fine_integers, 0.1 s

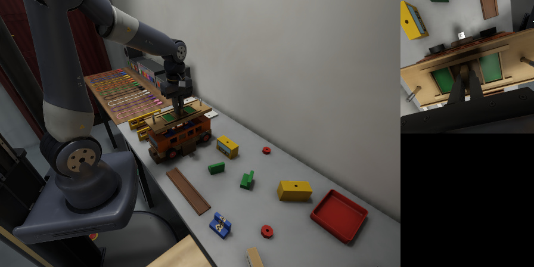R 354 248 193, 0 0 -100, -89 -46 0, 11. Base. Camera 337 -426 594, 12 78 -62, 99 -16 -2
35356,24810,19252,26843,-16271,-47,1138,0,0,0

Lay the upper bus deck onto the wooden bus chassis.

35323,24780,16790,26843,-16275,-50,43,2,-1,-1
